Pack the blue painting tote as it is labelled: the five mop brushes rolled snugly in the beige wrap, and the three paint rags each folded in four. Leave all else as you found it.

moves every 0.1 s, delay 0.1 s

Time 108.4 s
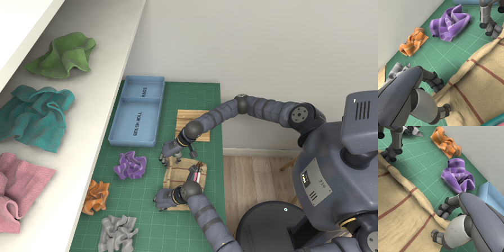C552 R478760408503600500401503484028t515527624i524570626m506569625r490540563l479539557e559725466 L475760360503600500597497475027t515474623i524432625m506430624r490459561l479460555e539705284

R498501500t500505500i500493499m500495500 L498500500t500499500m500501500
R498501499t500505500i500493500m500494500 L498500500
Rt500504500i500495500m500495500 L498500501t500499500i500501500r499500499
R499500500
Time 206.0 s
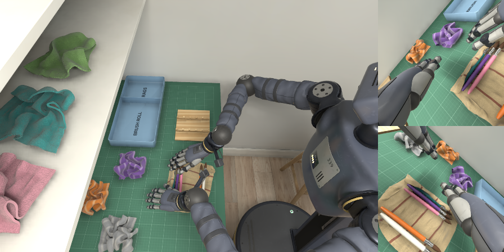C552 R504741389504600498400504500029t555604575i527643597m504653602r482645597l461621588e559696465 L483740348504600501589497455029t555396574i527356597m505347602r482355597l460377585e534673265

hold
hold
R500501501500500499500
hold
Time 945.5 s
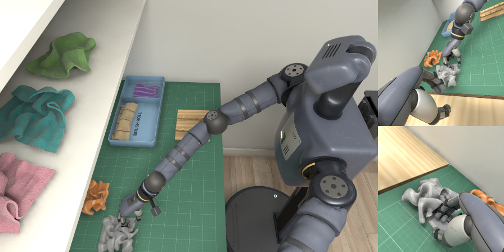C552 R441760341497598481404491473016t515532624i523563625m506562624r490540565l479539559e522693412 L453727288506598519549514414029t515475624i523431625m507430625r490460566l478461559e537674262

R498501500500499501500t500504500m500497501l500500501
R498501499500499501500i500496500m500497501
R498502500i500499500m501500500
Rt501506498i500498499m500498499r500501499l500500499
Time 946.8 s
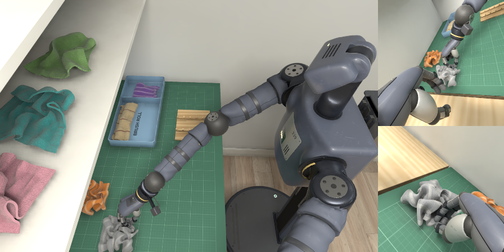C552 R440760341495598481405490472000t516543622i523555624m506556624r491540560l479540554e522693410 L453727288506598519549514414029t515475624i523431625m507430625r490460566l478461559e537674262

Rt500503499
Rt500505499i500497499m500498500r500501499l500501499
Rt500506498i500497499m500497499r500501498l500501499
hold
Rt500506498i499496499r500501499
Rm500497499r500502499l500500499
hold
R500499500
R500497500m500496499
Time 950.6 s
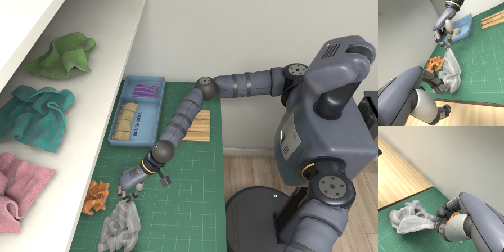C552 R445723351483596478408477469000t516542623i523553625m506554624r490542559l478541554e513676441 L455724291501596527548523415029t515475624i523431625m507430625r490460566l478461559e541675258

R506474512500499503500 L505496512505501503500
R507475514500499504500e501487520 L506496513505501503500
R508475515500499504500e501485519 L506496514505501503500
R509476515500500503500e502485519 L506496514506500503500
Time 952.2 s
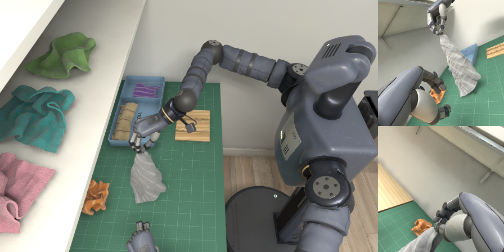C552 R457682375466591477415460466000t516542623i523553625m506554624r490542559l478541554e520657472 L464718318488583554539554425029t515475624i523431625m507430625r490460566l478461559e552683253

R509483516500500502500 L506498521505500502500e503513502
R508482516500500502500 L506498522505500502500e503514503
R508482516 L505498522505500503500e502514504
R509484515501500501500 L505499520504500503500e502514504
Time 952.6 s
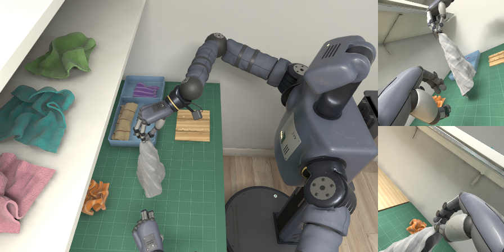C552 R461675382463590477416457466000t516542623i523553625m506554624r490542559l478541554e524653478 L467717327485579560537560429029t515475624i523431625m507430625r490460566l478461559e554688254

R505490509 L503499512e502509502
R502497503 L501499504501500500500
L500500499
hold
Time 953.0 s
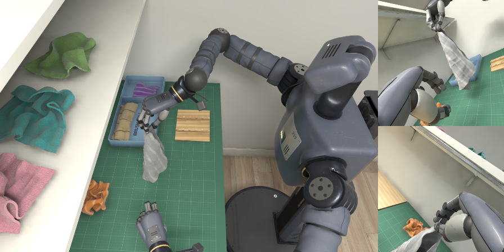C552 R463670386463590477417457466000t516542623i523553625m506554624r490542559l478541554e526651482 L468717333483576563535564432029t515475624i523431625m507430625r490460566l478461559e554692255

hold
hold
hold
hold
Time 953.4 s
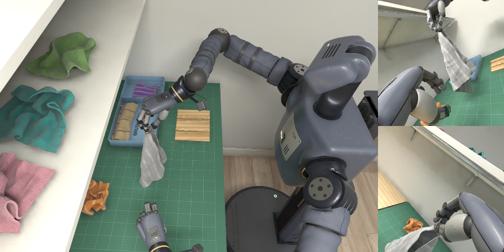C552 R463670386463590477416457466000t516542623i523553625m506554624r490542559l478541554e526651482 L468717333483576563535564432029t515475624i523431625m507430625r490460566l478461559e554692255

hold
hold
hold
hold
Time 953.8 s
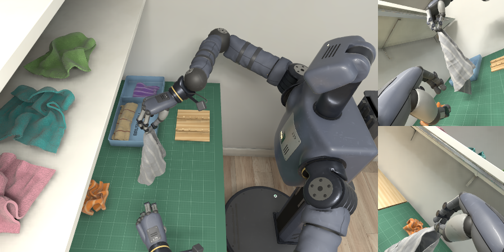C552 R463670386463590477416457466000t516542623i523553625m506554624r490542559l478541554e526651482 L468717333483576563535564432029t515475624i523431625m507430625r490460566l478461559e554692255

hold
R500500500500500501500
hold
hold
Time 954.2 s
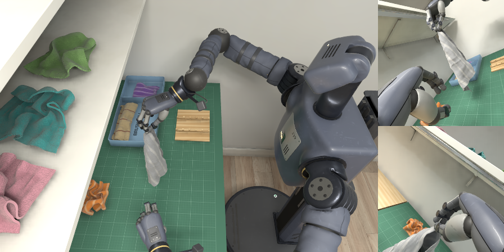C552 R463670386462590477417456466000t516542623i523553625m506554624r490542559l478541554e526651482 L468717333483576563535564432029t515475624i523431625m507430625r490460566l478461559e554692255

hold
hold
hold
hold
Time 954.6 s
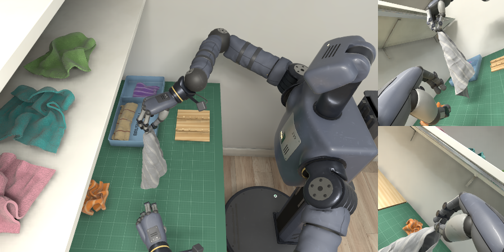C552 R463671386462590477417456466000t516542623i523553625m506554624r490542559l478541554e526652482 L468717333483576563535564432029t515475624i523431625m507430625r490460566l478461559e554692255

hold
hold
hold
hold
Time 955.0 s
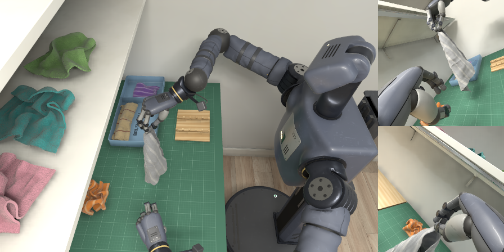C552 R463671386462590477417456466000t516542623i523553625m506554624r490542559l478541554e526652482 L468717333483576563535564432029t515475624i523431625m507430625r490460566l478461559e554692255

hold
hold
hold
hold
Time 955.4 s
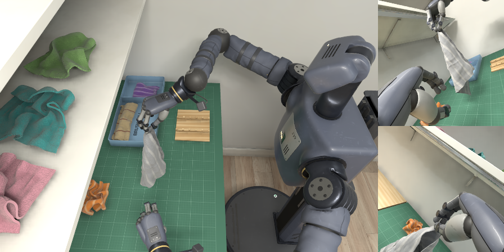C552 R463671386462590477417456466000t516542623i523553625m506554624r490542559l478541554e526652482 L468717333483576563535564432029t515475624i523431625m507430625r490460566l478461559e554692255

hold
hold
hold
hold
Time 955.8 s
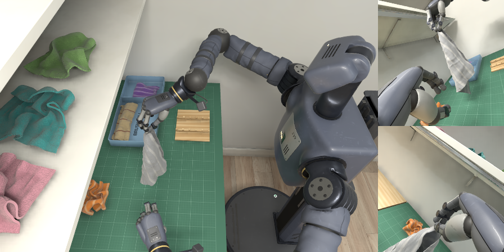C552 R463671386462590477417456466000t516542623i523553625m506554624r490542559l478541554e526652482 L468717333483576563535564432029t515475624i523431625m507430625r490460566l478461559e554692255

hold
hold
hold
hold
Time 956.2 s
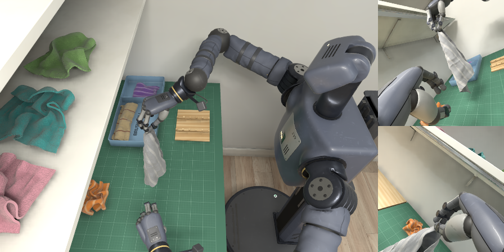C552 R463671386462590477417456466000t516542623i523553625m506554624r490542559l478541554e526652482 L468717333483576563535564432029t515475624i523431625m507430625r490460566l478461559e554692255

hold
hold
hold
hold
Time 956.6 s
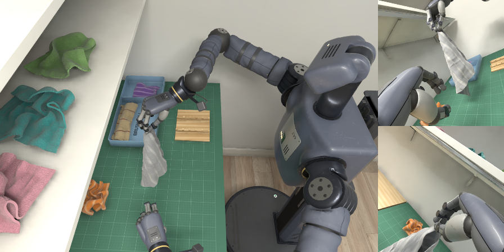C552 R463671386462590477417456466000t516542623i523553625m506554624r490542559l478541554e526652482 L468717333483576563535564432029t515475624i523431625m507430625r490460566l478461559e554692255

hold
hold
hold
R500499500500504499500
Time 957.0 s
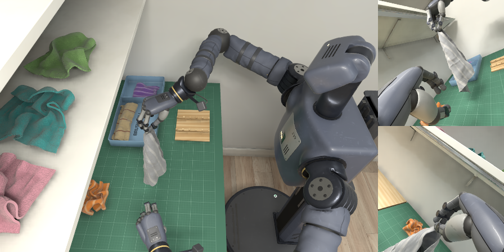C552 R463671386462590477417456466000t516542623i523553625m506554624r490542559l478541554e526652482 L468717333483576563535564432029t515475624i523431625m507430625r490460566l478461559e554692255

R500499501500509498500
R499499501500511498500
R499500500500510499500
R500500501500510499500
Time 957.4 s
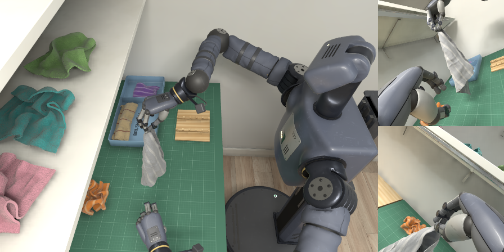C552 R463670387462590481413458475000t516542623i523553625m506554624r490542559l478541554e525650479 L468717333483576563535564432029t515475624i523431625m507430625r490460566l478461559e554692255

R500500501501511498500
R499500501501511498500
R499500500501510498500
R500499501500510498500
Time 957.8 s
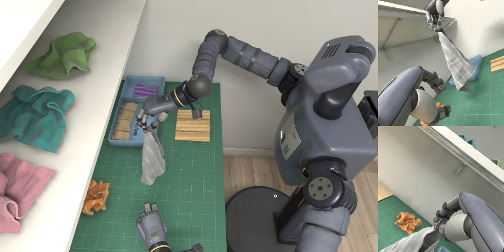C552 R463670387461591488409460489000t516542623i523553625m506554624r490542559l478541554e523648474 L468717333483576563535564432029t515475624i523431625m507430625r490460566l478461559e554692255

R500499501500511499500
R500500501501511499500
R499500501501510498500
R499500500500510498500
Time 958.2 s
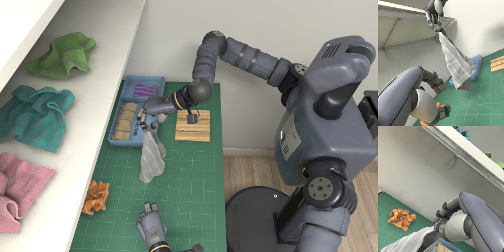C552 R462670388462592494407462503000t516542623i523553625m506554624r490542559l478541554e521646469 L468717333483576563535564432029t515475624i523431625m507430625r490460566l478461559e554692255

R499500501500511498500e497492486
R500499501501511498500
R500499501501510499500
R499500501501510499500
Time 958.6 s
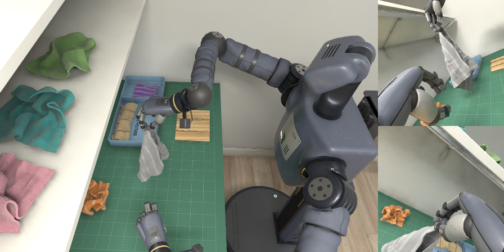C552 R462670388465594500408465518000t516542623i523553625m506554624r490542559l478541554e519643463 L468717333483576563535564432029t515475624i523431625m507430625r490460566l478461559e554692255

R499500501500511498500m500499500
R499500501500511498500t500503499i500498499
R499500501500510498500t500504499m500498499r500500499l501500499
R499499501500510498500t500505498i499497499m500498499r500501498l500500498e500489486
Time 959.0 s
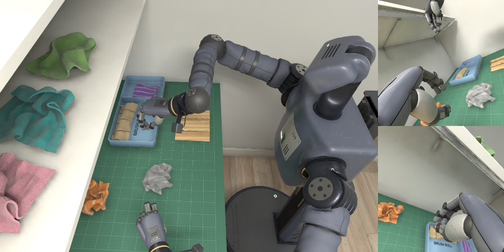C552 R462670389467594506411467532000t515543623i523553625m506553624r490542559l478541554e518643457 L468717333483576563535564432029t515475624i523431625m507430625r490460566l478461559e554692255

R499499501501511498500t501506498i499497499m500497499l500501498e502483486
R500500501501510499500t501507498i499496499m500497499r500501498e503482485
R500500501500510499500t500499500i500499500m500501500r499501498l500501499e504483486
R499499501500511498500t500499500m500501500r499500500l501499501e504484485
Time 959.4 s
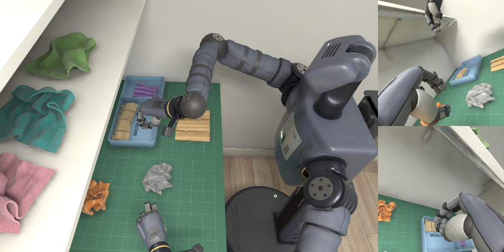C552 R462670390471595512416469545000t515544623i523553625m506553624r490543557l478542552e518637451 L468717333483576563535564432029t515475624i523431625m507430625r490460566l478461559e554692255

R499499501501511498500m499500500r500499502l501499502e504486483
R499500501501510498500t500501500m500499500r500499503e504487484
R499500501500510498500t501505499i499497499m500497499r500499503l500499502e505487484
R499500501500511498500t501509497i499495498m500496498r500499500l501500500e505487483
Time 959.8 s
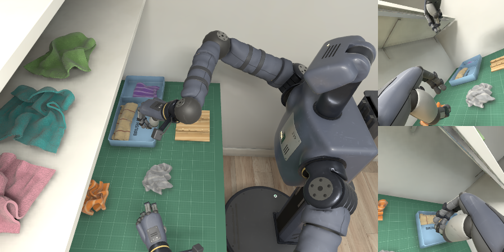C552 R461670390476596516424471558000t515543623i524553625m506553624r490542558l479541553e520631444 L468717333483576563535564432029t515475624i523431625m507430625r490460566l478461559e554692255

R499500502500510499500t501505498i499497499m500498499r500501497l500501498e505489484
R499499501500506500500t501500500i500499500m500500501r500501498l500501498
Rt500499500r500501500l500500501
Rr500499502
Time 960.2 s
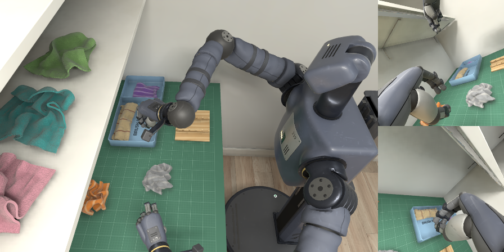C552 R461670391480596519432472568000t515544623i523553625m506553624r490542557l478541552e522626438 L468717332483576563535564432029t515475624i523431625m507430625r490460566l478461559e554692255

Rt500501500r500499502l501499502
Rm500500499r500499502
hold
Rl500500501
hold
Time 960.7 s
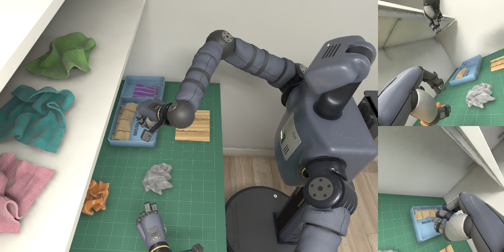C552 R461670391480596519432472568000t515543624i524552625m506553624r490541560l478540555e522626438 L468717333483576563535564432029t515475624i523431625m507430625r490460566l478461559e554692255

Rm500499500
hold
hold
hold
hold
Rt500502500
hold
hold
Rt500502499i500498499m500499500
hold
Rt500502499
hold
hold
Ri499498500
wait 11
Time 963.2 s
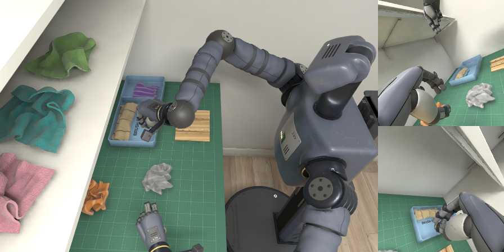C552 R461670391480596519432472568000t515543624i524552626m506553625r490541560l478540555e522626438 L468717333483576563535564432029t515475624i523431625m507430625r490460566l478461559e554692255

hold
R504507506500493499500 L502502503498500499500
R508515511500485499500t500501500i500500499m500500499r500500501l501500501 L503504506495499498500
R509519514500483499500t500496500i500503499m500503500r500499503l500500502 L504505509494499497500
R509518514499483499500t500494501i500505500m500504501r500498504 L505505509494499497500
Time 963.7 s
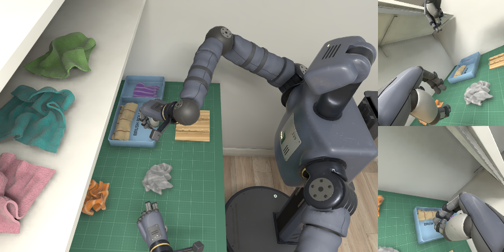C552 R463675393478596516423473557000t515543624i524552625m506553625r490541561l479540555e522627445 L469718334484579559537560429029t515475624i523431625m507430625r490460566l478461559e554691255

R509518513499482499500t500492501i500507501m500507501l500500502e505504536 L504505507494499497500
R510519512500483499500i500505501m500505501r500500502l500500502 L504505506494499497500
R510518512500483499500t500494500i500505500m500505500r500500502 L504505506494499497500
R509518513499483499500t500497500 L504506507494500497500
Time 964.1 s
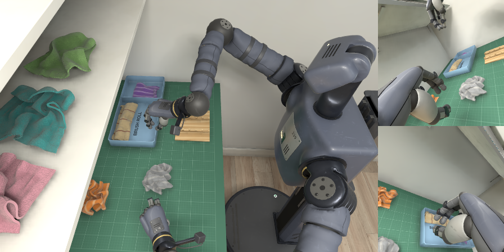C552 R467683399476597510410474536009t515535625i524559626m506559626r490540565l478540558e524629460 L471721337488585552541552425029t515475624i523431625m507430625r490460566l478461559e553688255

R508519513499483499500t500496500i500504500m500503500r500500501l501499501 L504506507495499497500
R507520512500483499500t500497500m500503500l501499501 L504506507495499497500
R507520511500483499500t500496500i500503500m500503500e512512531 L503506505494499497500
R506520510500483499500i500503500m500503500e513512530 L502505505494499497500
